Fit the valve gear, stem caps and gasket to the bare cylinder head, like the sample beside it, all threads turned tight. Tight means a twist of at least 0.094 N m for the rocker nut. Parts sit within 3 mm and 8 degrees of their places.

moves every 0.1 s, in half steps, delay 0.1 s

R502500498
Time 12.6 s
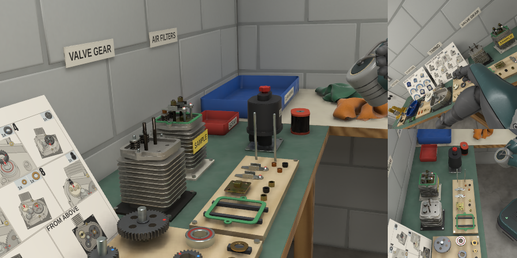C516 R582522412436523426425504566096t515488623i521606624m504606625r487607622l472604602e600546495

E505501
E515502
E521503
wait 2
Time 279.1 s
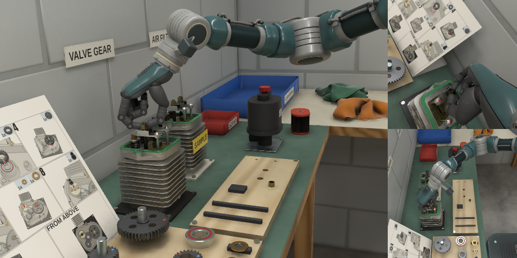C516 R472562469500600500401500484002t518534606i518558608m507544564r490541557l479540552e567526513

R503500498500530500500r499501499l500501499
R503500498502528499500
R503500498502530499500
R503500498500530500500
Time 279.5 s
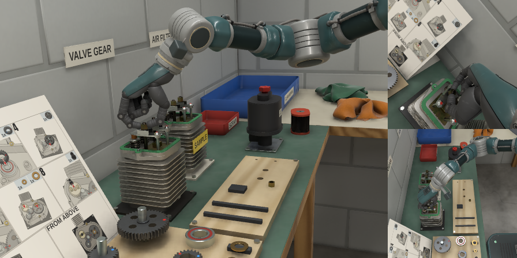C516 R472562469500600501400500507002t517534606i518558608m507545563r490542556l478542551e566527512

R503500498500530500500
R503500498502528499500
R503500498502526499500
R503500498499520498500
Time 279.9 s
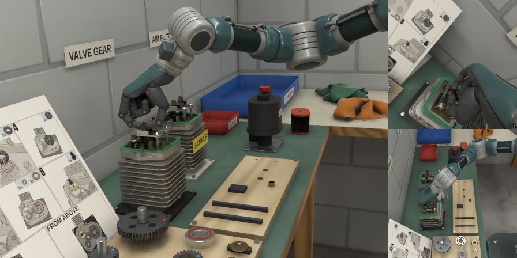C516 R472562469500600501404499528002t517534606i518558608m507545563r490542556l478542551e564528509

R503500498499514498500
R503500498500512500500
R503500498502512499500
R502500496502512499500
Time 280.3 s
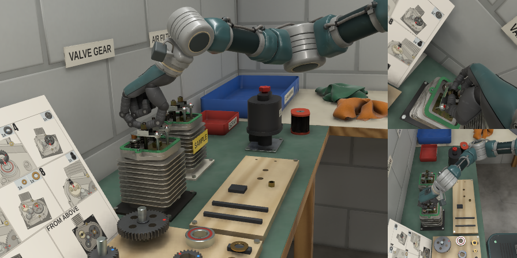C516 R472562469499600500408499538002t517534606i518558608m507545563r490542556l478542551e562529508

R502500496500514500500
R503500498500514500500
R503500498499512498500
R502500496500512497500e491494494
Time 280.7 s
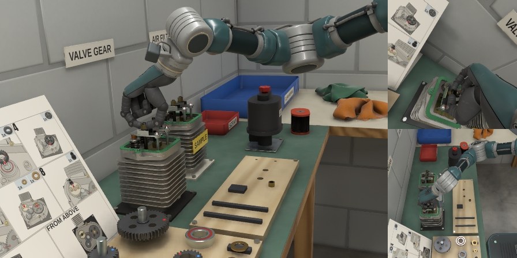C516 R472562469499600501412499547002t517534606i518558608m507545563r490542556l478542551e561530506

R502500496500512500500
R503500498500514500500
R503500498500514500500
R502500496500514497500
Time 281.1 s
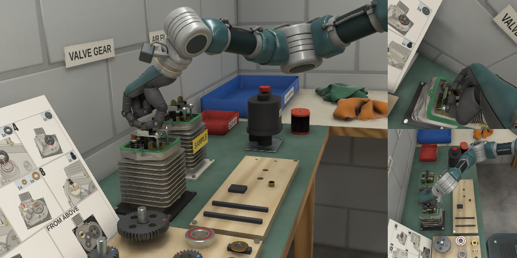C516 R472562469499600500416499554002t517534606i518558608m507545563r490542556l478542551e560529505

R502500496499512498500
R502500496500512500500
R504500495500512500500
R504500495502514499500
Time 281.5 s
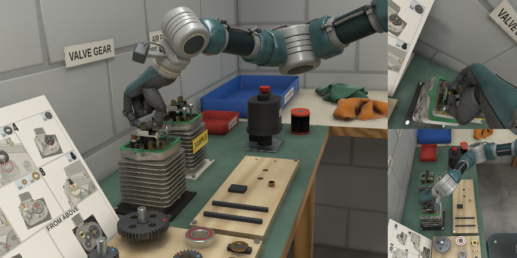C516 R472562469499600501421499561002t516534606i518558608m507545563r490542556l478542551e558529503

R502500496500514500500
R502500496500514500500
R503500498499512498500
R502500496500512497500
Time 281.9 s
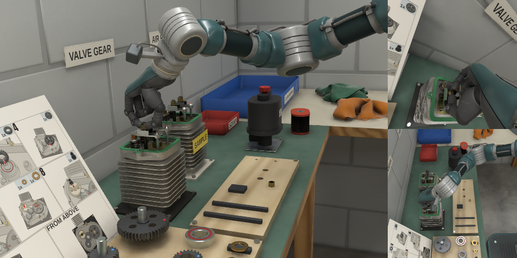C516 R473562469499600501427499569002t516534606i518558608m507545563r490542556l478542551e557530501

R502500496500514500500
R504500495500514500500t505517491i504482488r500501500
R504500495500512500500
R502500496499508498500
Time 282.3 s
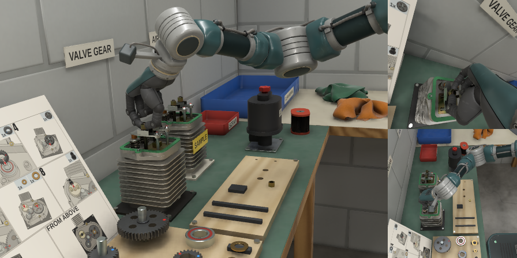C516 R473562469500600500434499575002t516534606i518558608m507545563r490543556l478542551e555530500

hold
R502500496500502500500
hold
hold
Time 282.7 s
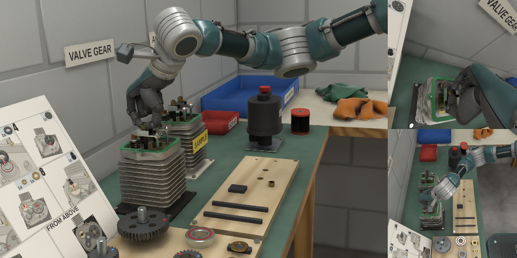C516 R473562469500600500436500577002t516534606i518558608m507545563r490543556l478542551e555530499

R502500496502506499500
R502500496502512499500
R501500494500514500500
R501500494500512500500
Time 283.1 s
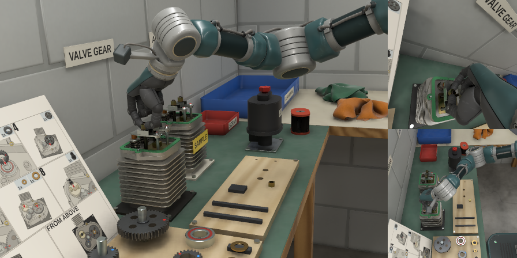C516 R473562469500600501440499580002t516534606i518558608m507545563r490543556l478542551e554530498

R502500496500512500500
R501500494500512500500
R501500494500510500500
hold
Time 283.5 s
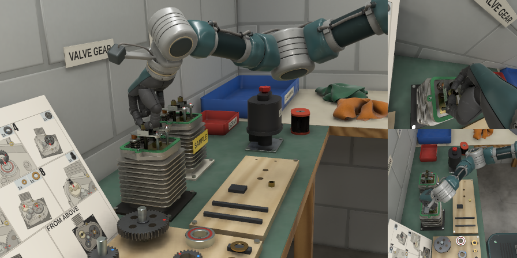C516 R473562469500600500446499584002t515534607i518558608m507545563r490543556l478542551e553531496

hold
R500498497
hold
hold
hold
Rt507517490i504482487
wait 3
Rt506517491i504483488
Rt503508496i501491495
Rt500499500i501500500
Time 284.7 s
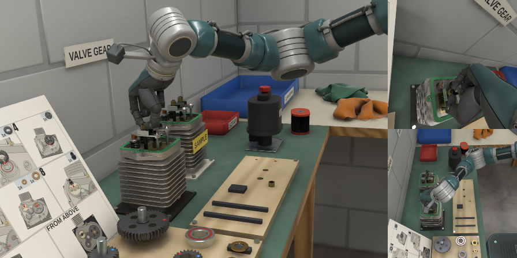C516 R473562469500600500447500585002t516534607i518558608m507545563r490543556l478542551e552531495

Ri500501500
Rt500498500i500502500
Rt501497501i500502500
R502500499t501496500i500503500
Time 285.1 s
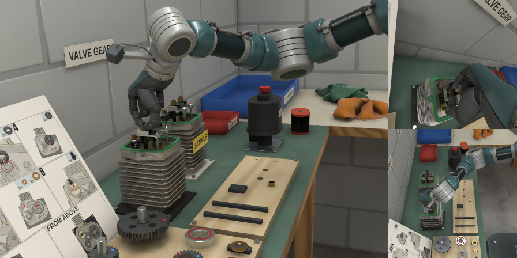C516 R473562469500600500447500585005t515532607i518560609m507545563r490543556l478542551e552531495

Rt501493500i499508499m500499505r500498504l500499501
Rt501497499i499506499m500499506r500499504l501498505
Rm500500506r500497504l500498504
Rm499500506r500499505l501499506
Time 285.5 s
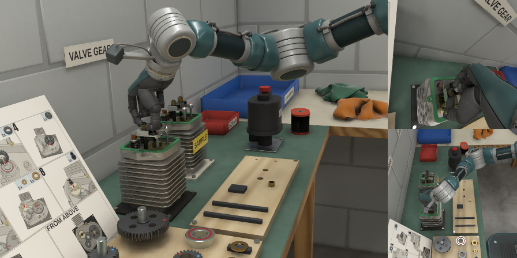C516 R473562469500600500447500585014t517526607i518567608m507544568r490541560l478540554e552531495

Rm499500505r500499505
Rm500500504l501499504
Rr500500502l500500502
Rr500500501l500500501
Rr500500501
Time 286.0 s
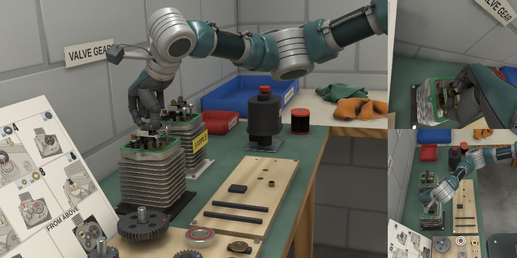C516 R473562469500600500447500585013t517527606i517567608m506544574r490540565l479539559e552531495

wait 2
R505484497500498500500
R512470496500496500500
R544464503500488500500
R581476512500478500500
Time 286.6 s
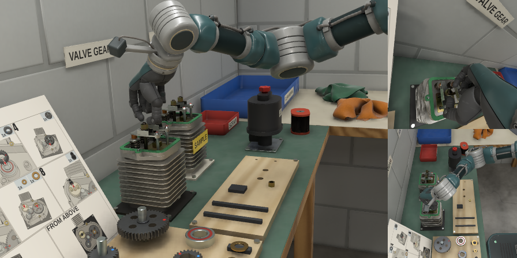C516 R474558469500600500446500584013t517527606i517567608m507544574r490540566l479539559e552530496

R609502519500468500500
R615528522500464500500e604520579
R613554519500464497500e615518574
R604568515500464497500e617514562
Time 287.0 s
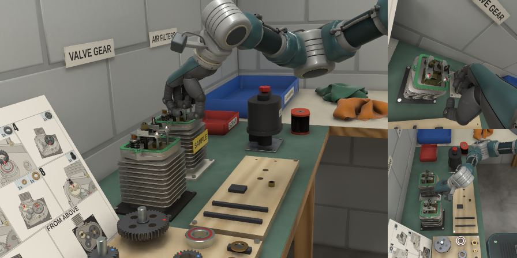C516 R493559473499600500431499572013t517527606i517567608m507544574r490540566l479539559e568533510

R597574513499466498500e621510554
R592572513500468500500
R588566514500470500500
R584562515500472500500
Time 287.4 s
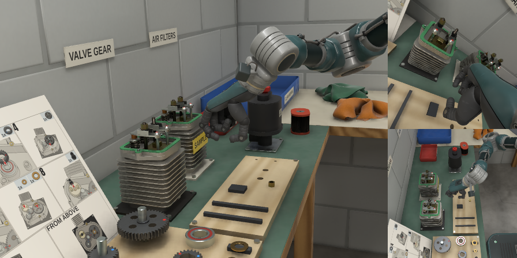C516 R516575477500600501414499550013t517527606i517567608m507544574r490540566l479539559e593535522

R578558514500474500500
R576556511500474500500
R570554510499476498500
R565554509499478498500
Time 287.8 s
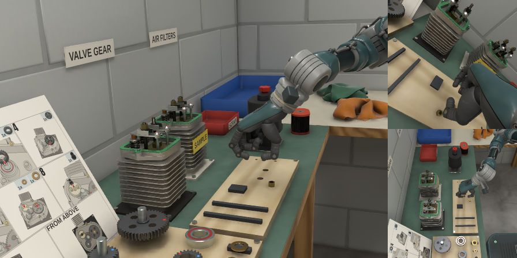C516 R532587480500600501405499533013t517527606i517567608m507544574r490540566l479539559e614531527

R543550506500486500500
R520542501
R503524498500498500500
hold
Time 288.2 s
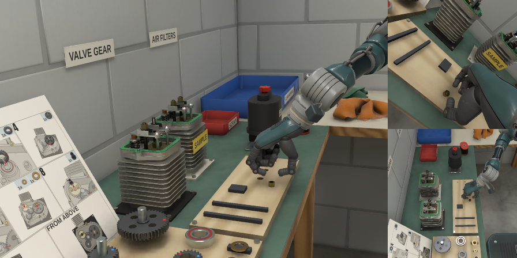C516 R540597481500600501403500525013t517527606i517567608m507544574r490540566l479539559e624528528

hold
hold
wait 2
R499500498
hold
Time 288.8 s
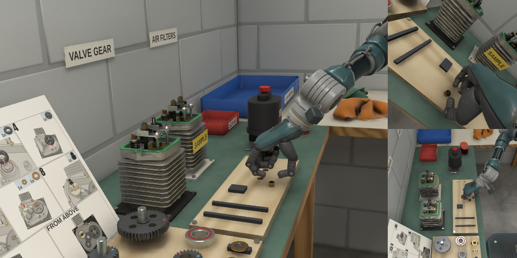C516 R539597481500600501403500524013t517527606i517567608m507544574r490540566l479539559e624528528

hold
hold
R500510497
R500522497
R500526497e496504498
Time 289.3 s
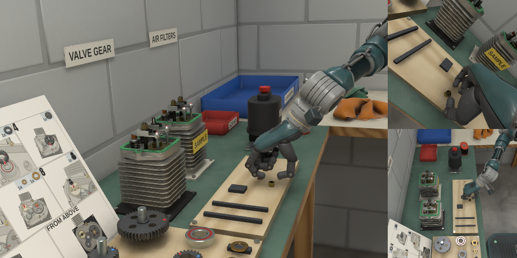C516 R539599481500600501403500524013t517527606i517567608m507544574r490540566l479539559e624529528

R502522499500502500500
hold
hold
hold
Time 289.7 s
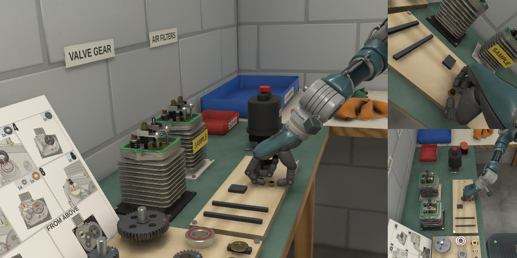C516 R539602481500600501403500525013t517527606i518567607m507544574r490540566l479539559e623530527

R500500497
hold
R500502497
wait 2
Rt501503500i500498501
Rt500505500i500496501
hold
Rt500503500i500495500
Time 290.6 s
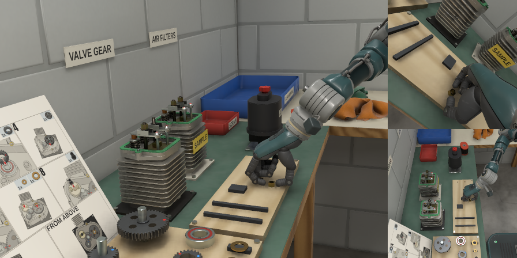C516 R539603481500600501403500525010t517529606i518565607m507544574r490540566l479539559e623530527

Ri500495500
Rt500502500
Rt500502500i500496501
Rt500503500i500496501
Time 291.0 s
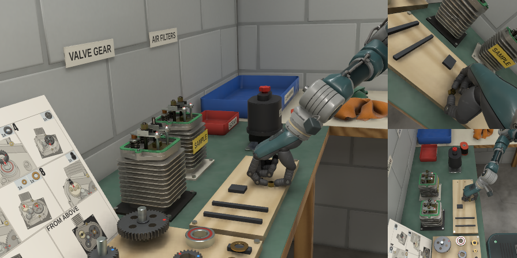C516 R539603481500600501403500525004t517533606i518560607m507544574r490540566l479539559e623530527

Rt500499500i500499500
Rt501501498i501498498m500500498r500500498l500500499
Rt501502498m500500497r500500497l501500497
Rt501504498i501496499m500500497
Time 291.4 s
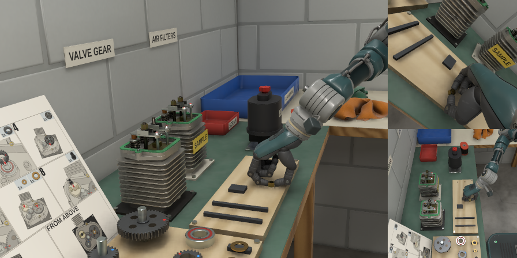C516 R539603481500600501403500525003t518533606i519558607m507544573r490540565l478539559e623530527

Rm500500497r500500497
Rt500503499m500500497r500500497l500500498
Rm500500497l500500498
R500498497m500500497r500500497l500500498
